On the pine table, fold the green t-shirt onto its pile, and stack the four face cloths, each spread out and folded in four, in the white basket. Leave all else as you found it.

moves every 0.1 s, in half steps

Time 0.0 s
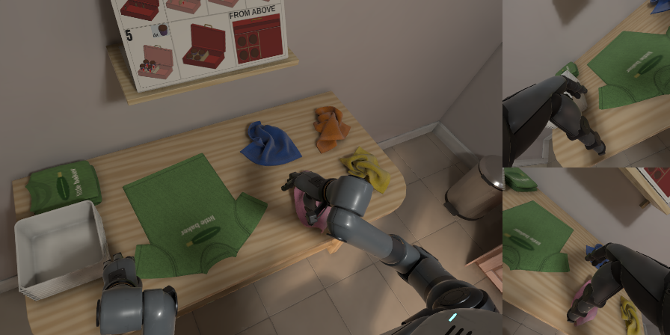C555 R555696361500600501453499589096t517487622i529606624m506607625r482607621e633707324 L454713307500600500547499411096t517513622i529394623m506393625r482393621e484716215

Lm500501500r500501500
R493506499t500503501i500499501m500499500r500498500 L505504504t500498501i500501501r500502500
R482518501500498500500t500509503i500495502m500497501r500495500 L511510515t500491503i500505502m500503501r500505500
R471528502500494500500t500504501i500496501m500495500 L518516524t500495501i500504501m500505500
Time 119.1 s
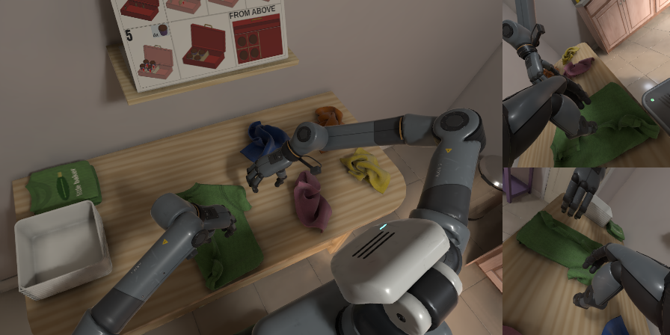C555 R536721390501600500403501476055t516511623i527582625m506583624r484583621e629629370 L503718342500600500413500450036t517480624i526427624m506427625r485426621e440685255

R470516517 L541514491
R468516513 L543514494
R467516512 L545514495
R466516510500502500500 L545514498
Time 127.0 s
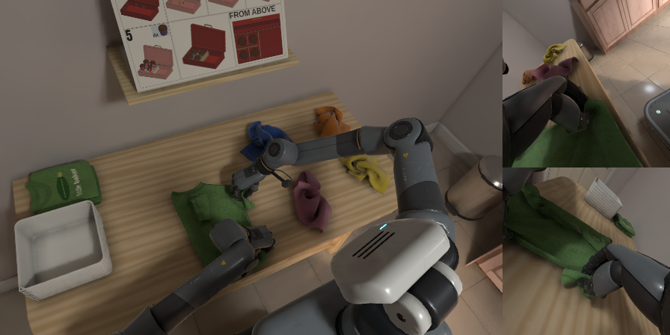C555 R520744392500600500404500473000t516541622i524556624m506556625r487551621e611647378 L533747344500600500413500450004t518459620i525440623m506436623r486437621e455704265

L500504500t499506503m500500501r500503500
Lt499507503
Lt499507503i500499501
L497506499r500502500
Lt500507502i500499501r500501500
L495506498t500508502i500498500m500499500r500498500
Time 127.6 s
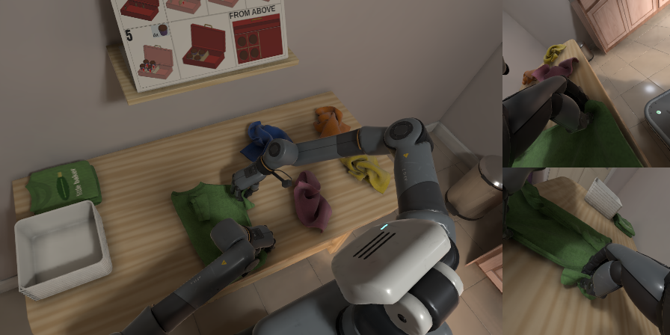C555 R521744392500600500404500473000t516541622i524556624m506556625r487551621e611647378 L534746344501600500413501450008t517462621i525437624m506436624r486441621e455704265

Lt499510502i500497500r499494500
Lt499510502m500498500r499494500
Lt499511502
Lt499511502
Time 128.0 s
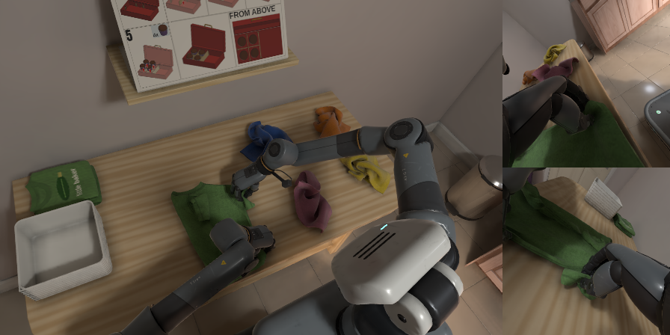C555 R521744392500600500404500473000t516541622i524556624m506556625r487551621e611647378 L533746344501600500413501450015t517466622i525435624m506434624r486435621e455704265

Lt500503501r500504500
L495506498t500496500i500503500m500502500
Lt501489497i499506498m500504499
Lt501485495i499509497m500505498
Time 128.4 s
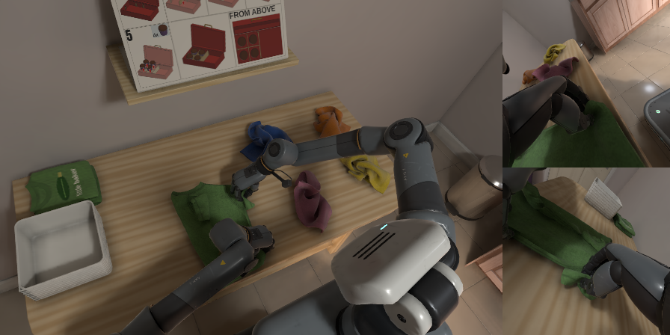C555 R520744392500600500404500473000t516541622i524556624m506556625r487551621e611647378 L533746343500600500413500450011t517464622i525437624m506436624r486438621e454703265

Lt502482493i499510496m500506498r500502500
L500502500t502488496i499507498m500504499
L499502498t502491497
L499504498r500501500
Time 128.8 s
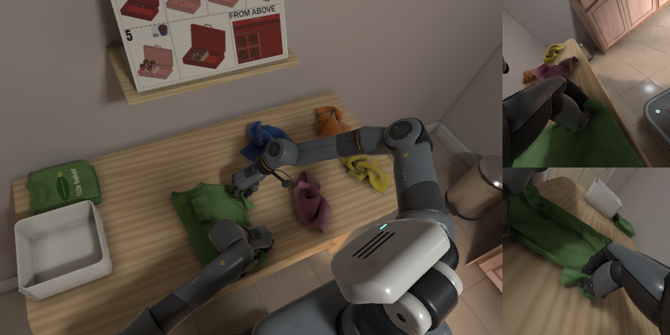C555 R520744392500600500404500473000t516541622i524556624m506556625r487551621e611647378 L533747343500600500413500450000t517456620i525440623m506439623r486440621e454703264

Lt501495499i500506499m500502500r500502500
Lt501498499i500504499m500501500
L500506500t501500501i500503500
Lt500502501i500502500r500502500
Lt501498500i500503499
L497506499t501497499i500504499m500502500
L496506498t501491497i499507498m500504499
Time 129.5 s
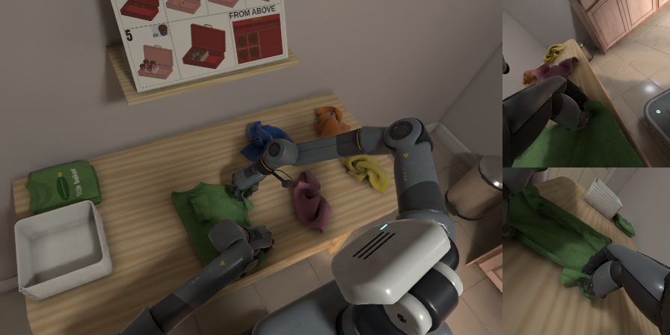C555 R520744392500600500404500473000t516541622i524556624m506556625r487551621e611647378 L533747343501600500413501450001t517457621i525440624m506439623r487443621e454703264

L496506498t502487495i499510497m500505499
L496506498t503478489i499516494m500508497
L496506498t504477488i499517493r500501500
L495506498t504475486i498519492m500509496
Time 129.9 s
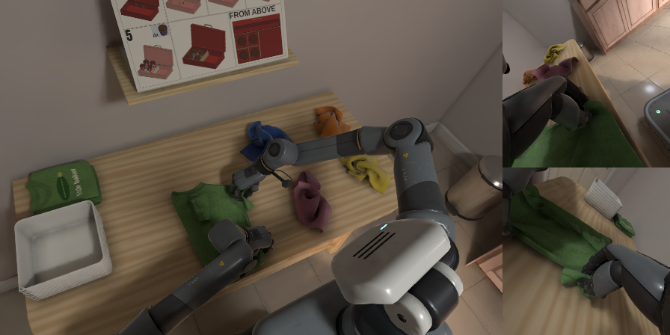C555 R520744392500600500404500473000t516541622i524556624m506556625r487551621e611647378 L532747343501600500413501450000t517456620i525440624m506440624r487443621e454703264

L494506497t504475486r500502500
hold
Lt504475486m500510496
L496506498i498520492
Lt504474486
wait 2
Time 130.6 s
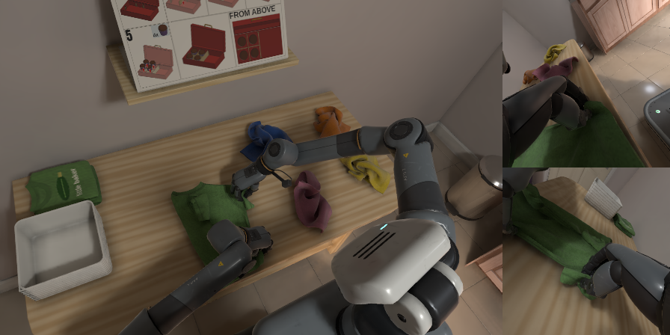C555 R520744392500600500404500473000t516541622i524556624m506556625r487551621e611647378 L532746343501600501413501450000t517456621i525440624m506441624r487444622e454703263

R498494501 L496500498500500500500r500501499
R497486499500498500500 L496494498501500497500
R496480498 L497484499502500495500
R496478498500498500500 L497478499503500494500r500501500
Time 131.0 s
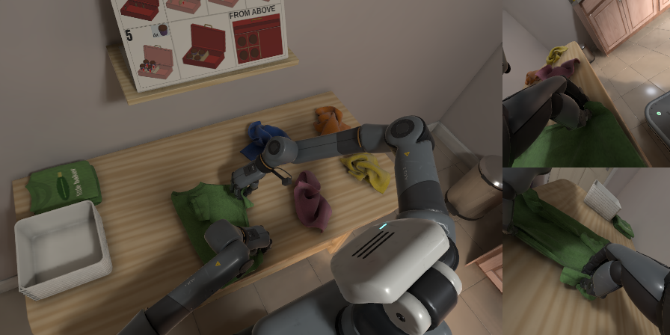C555 R520741392500600500404500472000t516541622i524556624m506556625r487551621e611645378 L531744343504600501413504450000t517456621i525440624m506440624r487445621e453702262

R495476498498496501500 L499476498505500493500
R495476498 L499478498505500493500
R493478499500498500500 L497482499505500493500m500511496
R492480498500498500500 L497484499506500490500
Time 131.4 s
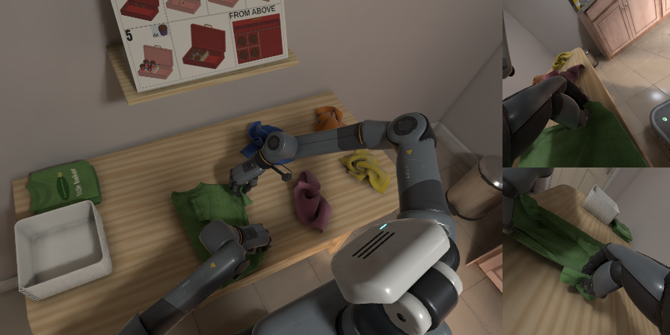C555 R518736392500600500405500470000t516541622i524556624m506556625r487551621e611642378 L531740343509599505414511450000t517456621i525440624m506441624r487446621e451701260

R488482495500496500500 L496486498506500490500i498520491
R487486493501496497500 L495492496506500490500t504473485i498521491
R484486493502496496500 L494494497508500486500
R481486490502496496500 L491496496509500483500m500511495
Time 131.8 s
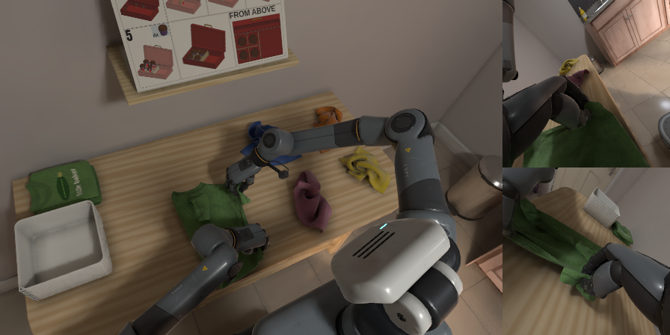C555 R515733391501600501406502467000t516541622i524556624m506556625r487551621e608640378 L530738342519598511415522451000t517456621i525441624m506441625r487446621e450700255

R477488488502496495500 L492496493507500484500
R475490489502496495500 L490496494508502486500r500501500
R475490489502496495500 L490496494510502485500
R475492489502496492500 L487498493509502483500
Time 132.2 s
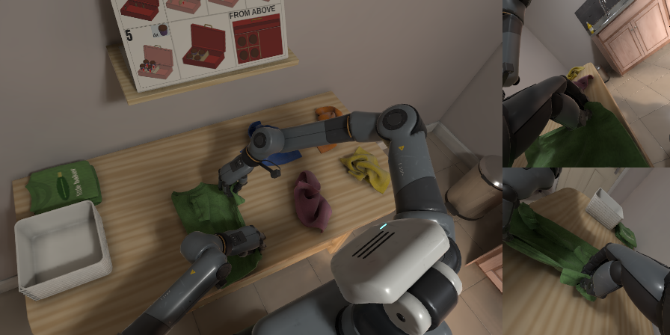C555 R510730388506600502407506464000t516541622i524556624m506556625r487551621e602637378 L529737341530594517418534454000t517456621i525441624m506441625r487446621e448698248

R474494487503496494500 L489500493507502484500
R476496486503496494500 L488500495508500486500
R477500488503498494500 L490502494508500486500
R477504488503498494500 L490504494507502487500
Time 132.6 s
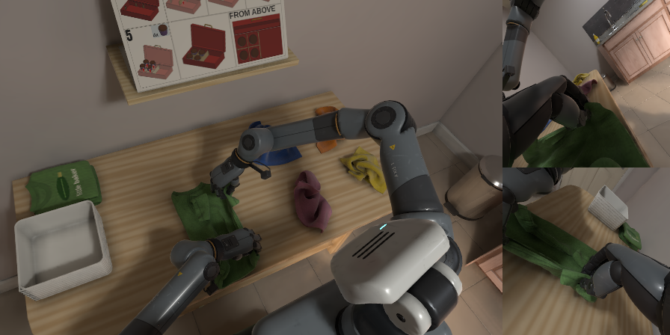C555 R505730386511599504408512462000t516541622i524556624m506556625r487551621e594634377 L527737340540589522422546457000t516455620i525441624m506441625r487447621e447696243

R474508487502496492500 L490506494507502487500
R473512485504496491500 L488508495507502487500
R472514484505498493500 L489510493507502487500
R473516485505498493500 L489510493507500487500
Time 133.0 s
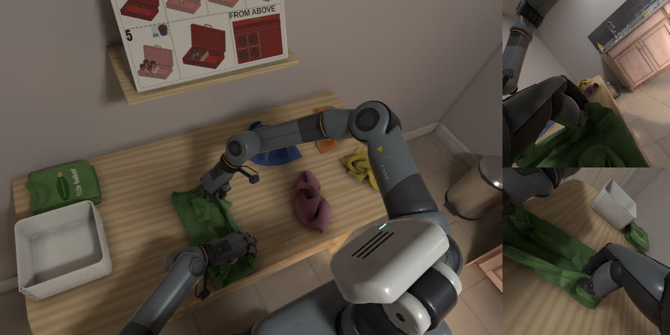C555 R499733383517598507410518461000t516541622i524556624m506555624r487551621e585634376 L525738339549583526427555460000t516454620i525441624m506441625r487447621e448696240

R476518486504498491500 L490510494507500487500
R474518487502498492500 L488510495505502488500
R477516488503498494500 L490510494506502490500e512510489
R481514490503498494500 L493510495505500493500
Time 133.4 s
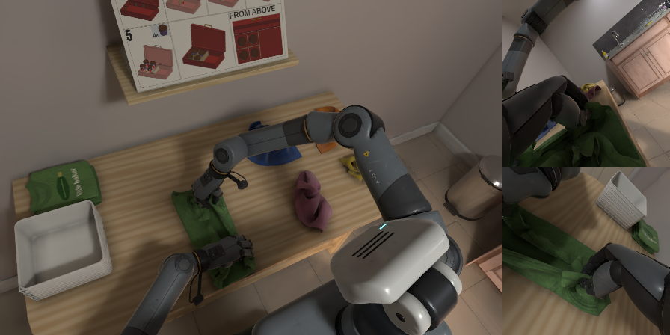C555 R494736380523597510412525460000t516541622i524556624m506555624r487551621e576635374 L522740338556577529432563463000t516454620i525441624m506441625r487447621e451699236

R484510493504498495500 L494508497503500494500
R489508493502498496500 L495504496503500494500
R493506495
R497502499
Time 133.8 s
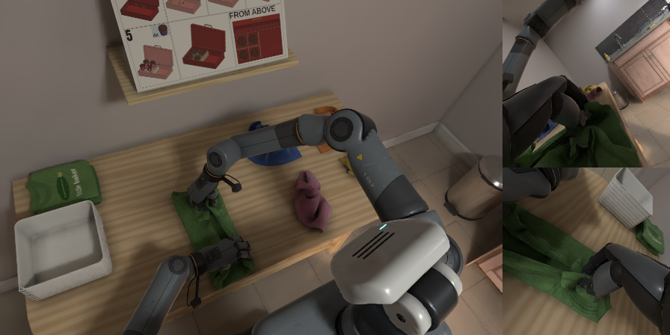C555 R492738379525596511413527459000t516541622i524556624m506555624r487551621e571636372 L522741337558575531434566464000t516454620i525441624m506441625r487447621e453700234

hold
hold
R499500498 L497502499
R496502498499500503500 L494502497
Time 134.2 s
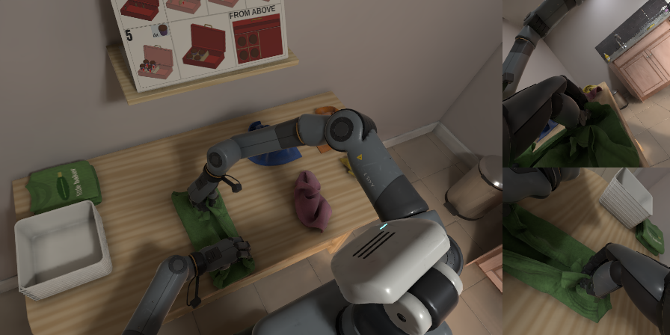C555 R492738379524596511413527459000t516541622i524556624m506555624r487551621e571636372 L521741337558575531434566464000t516454620i525441624m506441625r487447621e453700234

R494506497 L493502495
R494506497499500503500 L493502495502502499500
R495506496499500503500 L493500495
R495504496499502503500 L494500497
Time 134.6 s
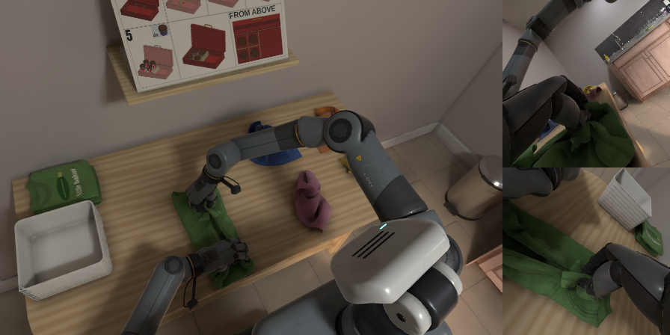C555 R491739378522597511412525459000t516541622i524556624m506555624r487551621e571638372 L520741336559574531434567465000t516454620i525441624m506441625r487447621e453700233

R495504496498502504500t504523490i499485494m500492496r500501500 L494500497
R494502497498500504500t502507498i500495498m500499499r499506500 L496500498498500501500t506474486
R495502498t501495501i500502500m500503500r499508500 L496500498498500504500t504482492i499516494m500509496r500499500
R494500497499500503500t501493502i500503501m500503500 L497498499498500504500t502499500i500506498m500503499r500495500
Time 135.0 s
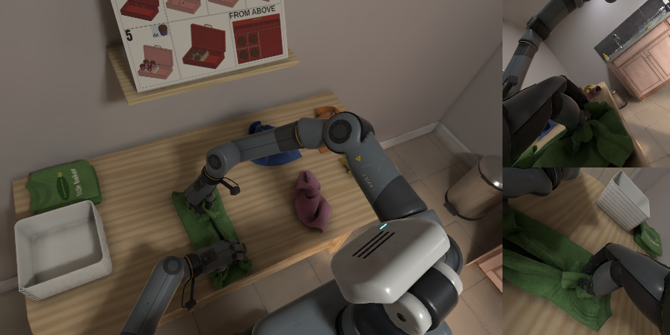C555 R489740377520597509412523459001t517539622i524557624m506557625r487557621e571639372 L519741336558576530433565465000t516454621i525441625m506441625r487446621e453699233

R494500497498500505500t501488502i501507501m500507500r499508500 L499496498496500505500t501512503i500498500m500498500r499492500
R494500497498500505500t500493501i500504500m500504500r500503500 L499496498497500506500t501513503i500499500m500499500r499494500
R495502496498500504500t500492500i501507500m500507500r499507500 L498496501498500508500t501518503i501493501m500494500r499492500
R495502496498500504500t500499500i500501500m500501500r500502500 L498496501496500509500t500507501i500497500m500498500r500498500
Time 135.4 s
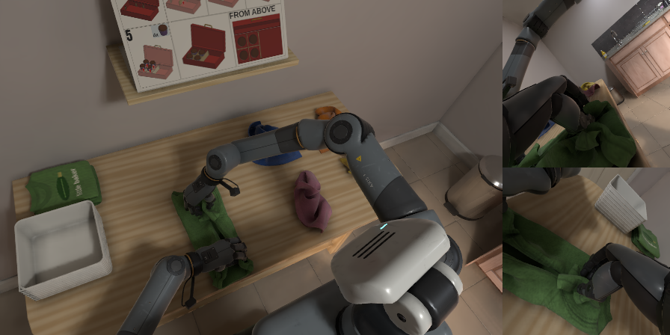C555 R488740376517598508411519459018t517529624i525564625m506564625r486563621e572640373 L518741336554579528430561463015t517470624i525438625m506438625r486437621e450697233

R494500497498500504500t500495500i501506500m500506500r499507500 L499494498496500509500t500507500i501493500m500494500r499494500
R493500495498500504500t500499500i500502500m500502500r500502500 L499494498496500509500t500500499i500499500m500499500r500499500
R493500495498500504500t500493500i501507500m500507500r499507500 L499496498496500509500t500505500i501494500m500494500r499493500
R493500495t500498500i500501500m500501500r500501500 L497496499494500510500t500502500i500498500m500498500r500498500
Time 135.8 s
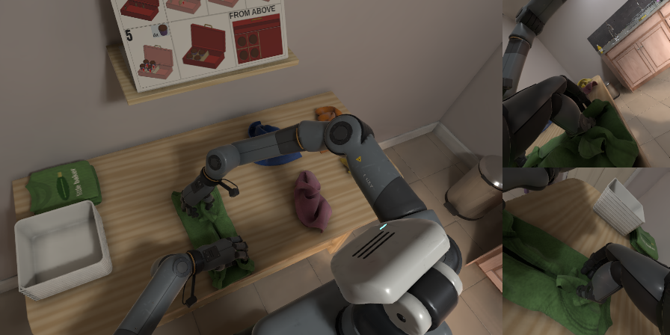C555 R486740375514599506410516459027t517525624i526569625m506569625r485569621e573642373 L518740335548584525426554461023t517473624i525433625m506433625r486433621e447694235

R491500496499500503500t500494500i501506500m500506500r499506500 L497496499495500507500t500505500i500495500m500494500r500495500
R490500494500500504500t500494500i501506500m500506500r499506500 L496496498495500507500
R489500493499500503500 L495498496496500509500m500497500
R487500493499500503500 L493498495496500509500e487480505
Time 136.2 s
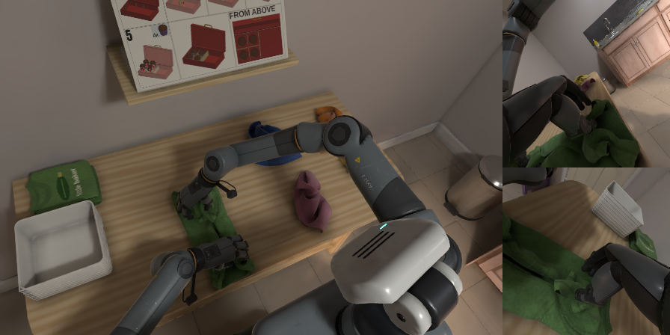C555 R484740374513599506410514458039t517519624i526575625m506575625r485575621e572643373 L516740335543588522422548459031t517477623i526430625m506429625r485429621e445690236

R483500491499500503500 L490498494495500507500e486478503
R481500490 L487498493495500507500
R480500489498500501500 L484498493496500509500
R481498490 L485498490496500509500
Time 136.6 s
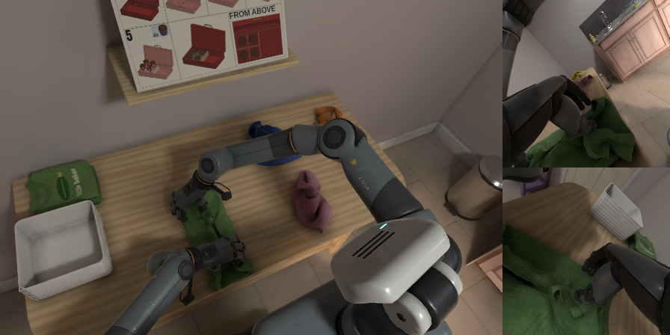C555 R480740372511599505410512458040t517519624i526575625m506575625r485575621e569644372 L513739333537591519420542458031t517477623i526429625m506429625r485429621e442686236

R483498491499500503500 L483498491496500509500
R485500490 L483498491495500507500
R490500494 L483498491495500507500
R494498497499500503500 L483496491495500507500
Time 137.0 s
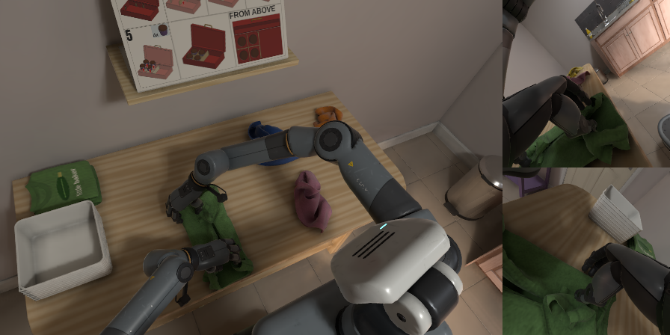C555 R477740370510599505410511458040t517519624i526575625m506575625r485575621e567645371 L509739331532594516417535456031t517477623i526429625m506429625r485429621e441682235

R497494499 L484492493497500506500
R502490499499502503500 L485488494497498506500
R504480502499506503500 L487482493498496508500
R506472503499506503500 L485476494496494509500
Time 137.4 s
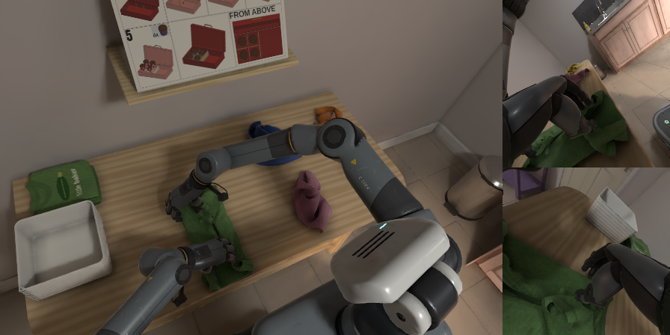C555 R477737371508600504409509460040t517519624i526575625m506575625r485575621e569644372 L506736329526596514416530454031t517477623i526429625m506429625r485429621e439678234

R508466502499508503500 L486470496495494507500
R509462504498510504500 L485466497496492505500
R510462506497510502500 L485466497496490505500
R510464506498510501500 L485468497497490506500
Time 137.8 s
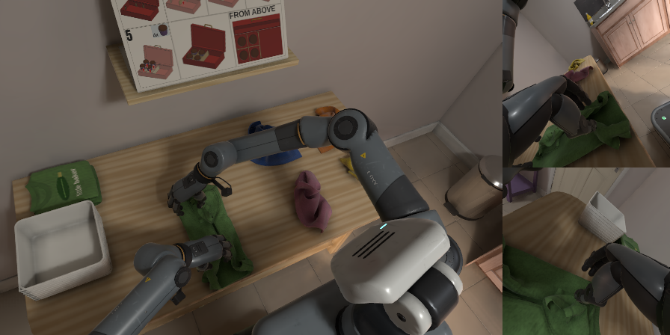C555 R479729372506600502406507467040t517519624i526575625m506575625r485575621e573637373 L502729329521597513418524447031t517477623i526429625m506429625r485429621e437671232

R510470506501510502500 L485474497498492505500e506500483
R509478504501508502500 L492478498e529560474
R509482504498506501500 L493482499498496501500e569636468
R510484506498506501500 L484484500498494504500e609674473
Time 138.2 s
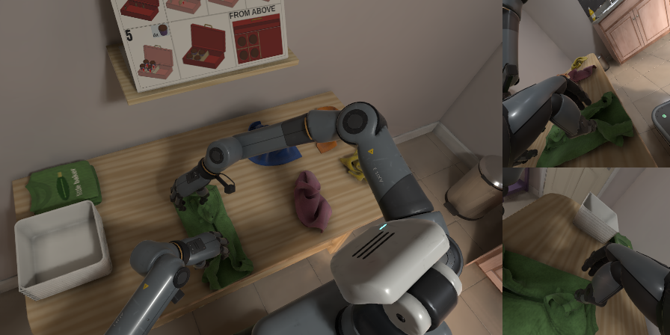C555 R481724372505600501404505472040t517519624i526575625m506575625r485575621e576632373 L500724329518598513420522444031t517477623i526429625m506429625r485429621e444683227

R513484507498508501500 L474488499496490505500e637668494
R515486506500510500500 L477488499498490504500e653648523
R518486508501510502500 L477488497498488504500e671628550
R530484513499514503500 L469484497496486505500e672600580
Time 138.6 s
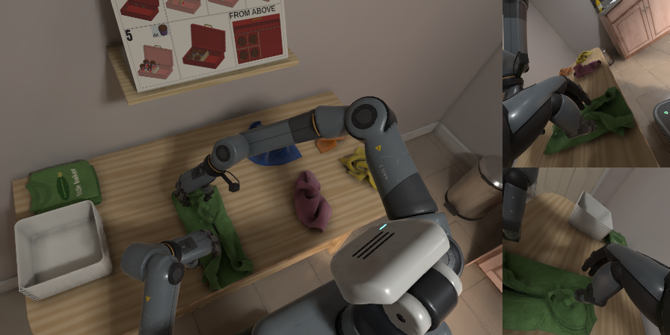C555 R484721374504600501402504479040t517519624i526575625m506575625r485575621e580628373 L494721328515598513425520437031t517477623i526429625m506429625r485429621e476716230

R542478518499520503500 L461480499494482506500e648564595
R553476521499524503500 L455478502494478506500e593532583
R559474524498526501500 L448476502494474506500e532510553
R564476524500528500500 L444474502494474506500e477498520
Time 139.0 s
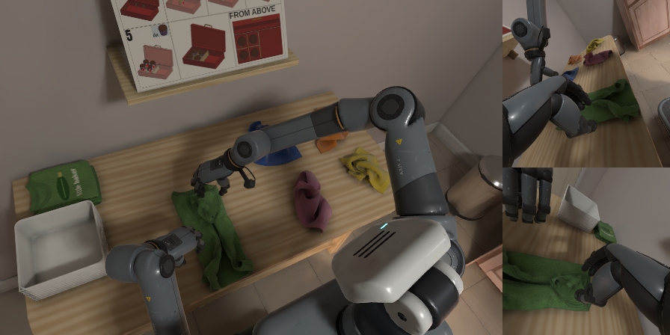C555 R496716379502600500400502498040t517519624i526575625m506575625r485575621e590620373 L483717328510599511437515424031t517477623i526429625m506429625r485429621e497725245

R566478523501528502500 L443474505496474505500e443490493
R564480524501526502500 L445478504497474502500e437486483
R564480524500526500500 L447480504497474502500e443486484
R558482522500524500500 L453480506498478504500e448484486
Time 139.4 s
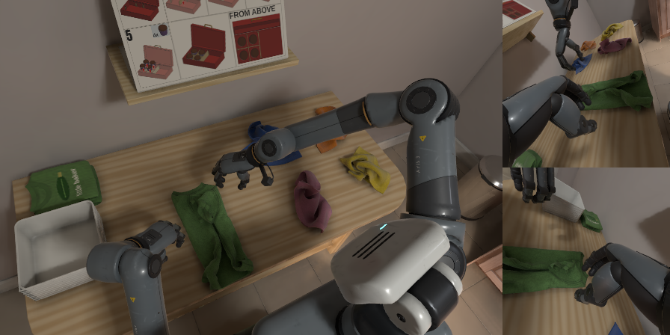C555 R510712384501600500402501518040t517519624i526575625m506575625r485575621e601610369 L471712329506599509452511413031t517477623i526429625m506429625r485429621e485722243

R552484519500520500500 L456482504498480504500e453482485
R541488516500516500500 L464486502498482501500e468486493
R532490512500512500500 L474490503498486501500
R518494508500508500500 L485494502
